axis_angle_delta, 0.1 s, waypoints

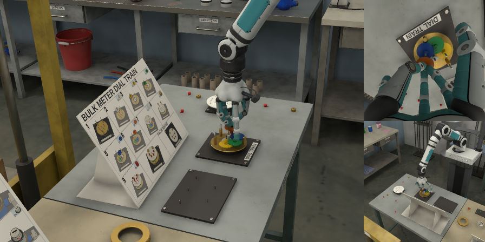R 588 -133 86, 0 0 -100, 99 16 0, 0, tips 0 -7 147, 93 -30 143, 6 7 146, -5 6 147, -93 -30 143. Base. Camera 148 1213 852, 37 -80 -47, -92 -40 -4

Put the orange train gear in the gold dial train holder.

position: 0.0 0.0 -0.7; rotation: -0.60 -0.80 0.01 0.1; gripper: 0.0; thumb: 0.0 0.4 -0.2; index: 0.1 -0.1 0.0; middle: -0.3 -0.4 -0.3; ring: 0.4 -0.4 -0.3; little: 0.0 0.0 0.0
